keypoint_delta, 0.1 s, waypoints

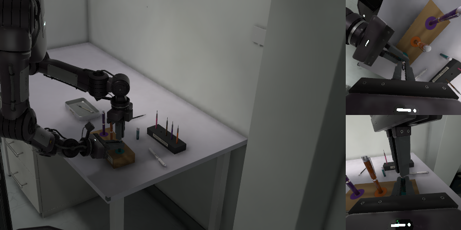R -145 923 1419, 82 21 53, 54 0 -84, 9. L -145 884 1419, 0 100 0, 41 0 91, 9. Base. Camera 998, 3 48 87, 100 -6 0

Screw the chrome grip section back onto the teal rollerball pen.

R499499500505500492495500508 L502501501497499493503499508 B500500500
